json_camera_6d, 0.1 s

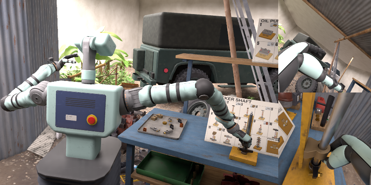R 557 285 1217, 28 81 51, 64 23 -73, 0, tips 8 42 99, 14 43 103, 6 37 53. L -420 -224 1536, 99 -11 4, 10 60 -79, 81, tips 13 10 103, 18 -89 104, 3 -89 105. Base. Camera 633, 5 -96 -26
{"right": {"position": [0.557, 0.285, 1.217], "rotation": [0.710, -0.535, 0.458, 0.644, 0.231, -0.729], "gripper": 0.000, "thumb": [0.008, 0.042, 0.099], "index": [0.014, 0.043, 0.103], "middle": [0.006, 0.037, 0.053]}, "left": {"position": [-0.420, -0.224, 1.536], "rotation": [-0.065, -0.791, -0.608, 0.100, 0.601, -0.793], "gripper": 0.081, "thumb": [0.013, 0.010, 0.103], "index": [0.018, -0.089, 0.104], "middle": [0.003, -0.089, 0.105]}, "base": [0.000, 0.000, 0.000]}

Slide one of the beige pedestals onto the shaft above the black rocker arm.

{"right": {"position": [0.557, 0.285, 1.224], "rotation": [0.707, -0.535, 0.463, 0.649, 0.231, -0.725], "gripper": 0.022, "thumb": [0.010, 0.011, 0.104], "index": [0.012, 0.068, 0.105], "middle": [0.006, 0.036, 0.059]}, "left": {"position": [-0.420, -0.224, 1.539], "rotation": [-0.066, -0.793, -0.606, 0.100, 0.599, -0.795], "gripper": 0.081, "thumb": [0.013, 0.010, 0.103], "index": [0.018, -0.089, 0.104], "middle": [0.003, -0.089, 0.105]}, "base": [0.000, 0.000, 0.000]}
